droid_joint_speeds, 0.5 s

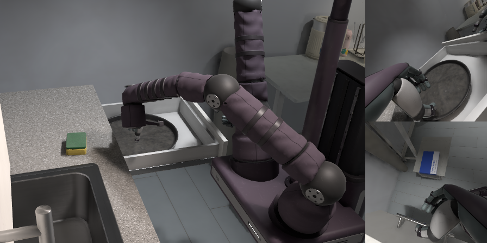R joints 98 4 -22 136 92 25 -1, -22 -577 83, 59 -55 -58, -70 -1 -71, 38, tips 15 15 140, 21 68 141, 4 69 140, -12 69 136, -27 72 121. L joints -53 70 -2 65 58 39 -94, 386 -449 121, -9 -32 -94, 23 92 -33, 38, tips 15 -15 140, 21 -68 141, 4 -69 140, -12 -69 136, -28 -72 121. Torso joints 493. Camera 763 922 1000, -33 -80 -50, -94 34 6

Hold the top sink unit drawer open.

[-0.01, 0.02, 0.00, -0.01, 0.04, 0.01, -0.04, 0.67, 0.000, 0.000, 0.000, 0.000, 0.000, 0.000, 0.000, 0.000, 0.000, 0.000, 0.000, 0.000, 0.000, 0.000, 0.000, 0.00, 0.00, 0.00, 0.00, 0.00, 0.00, 0.00, 0.66, 0.000, 0.000, 0.000, 0.000, 0.000, 0.000, 0.000, 0.000, 0.000, 0.000, 0.000, 0.000, 0.000, 0.000, 0.000, 0.000]
